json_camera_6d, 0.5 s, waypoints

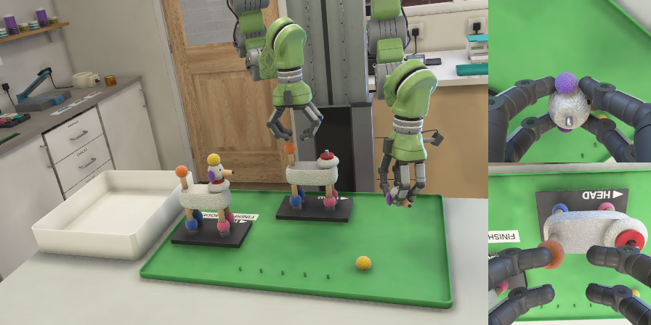R 134 -60 1174, 14 92 36, 93 0 -36, 27, tips 18 -21 131, 18 22 131, -18 21 131, -18 -21 130. L 347 71 1034, 1 93 36, 24 35 -91, 17, tips 19 15 146, 18 -18 146, -18 -17 146, -18 16 146. Base. Camera 647, -15 -91 -40
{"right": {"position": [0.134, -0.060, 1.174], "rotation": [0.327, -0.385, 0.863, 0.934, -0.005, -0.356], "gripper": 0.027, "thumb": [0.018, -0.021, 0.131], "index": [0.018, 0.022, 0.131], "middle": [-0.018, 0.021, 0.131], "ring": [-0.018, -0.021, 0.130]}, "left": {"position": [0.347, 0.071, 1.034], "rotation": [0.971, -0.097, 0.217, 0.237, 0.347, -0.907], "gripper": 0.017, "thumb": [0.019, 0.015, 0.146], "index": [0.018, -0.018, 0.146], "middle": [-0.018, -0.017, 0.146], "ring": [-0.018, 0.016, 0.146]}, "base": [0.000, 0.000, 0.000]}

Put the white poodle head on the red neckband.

{"right": {"position": [0.028, -0.052, 1.207], "rotation": [0.338, -0.279, 0.899, 0.936, 0.002, -0.352], "gripper": 0.027, "thumb": [0.018, -0.022, 0.131], "index": [0.018, 0.021, 0.131], "middle": [-0.018, 0.021, 0.130], "ring": [-0.018, -0.022, 0.130]}, "left": {"position": [0.282, -0.013, 1.069], "rotation": [0.817, -0.214, 0.536, 0.576, 0.244, -0.780], "gripper": 0.002, "thumb": [0.018, -0.001, 0.139], "index": [0.018, 0.005, 0.136], "middle": [-0.018, 0.007, 0.135], "ring": [-0.018, -0.006, 0.136]}, "base": [0.000, 0.000, 0.000]}
